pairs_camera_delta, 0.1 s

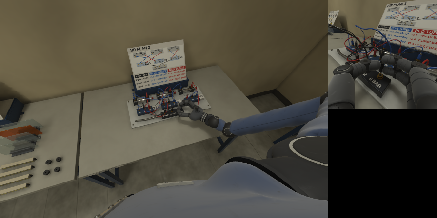R 112 -25 965, -77 -41 48, 62 -66 42, 2, tips 0 -15 160, 15 8 161, -15 11 162. Base. Head -16 53. Camera 831, 0 -60 -80

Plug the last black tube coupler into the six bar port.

position x=+0 y=+3 z=+5 rotation rx=-0.1 ry=-0.3 rz=+0.9 grip=-2 thumb thumb_x=+0 thumb_y=+14 thumb_z=-9 index index_x=+0 index_y=-10 index_z=-7 middle middle_x=+0 middle_y=-14 middle_z=-8 | base forward=+0 left=+0 turn_left=+0.0 | head pan=+0.1 tilt=+0.0
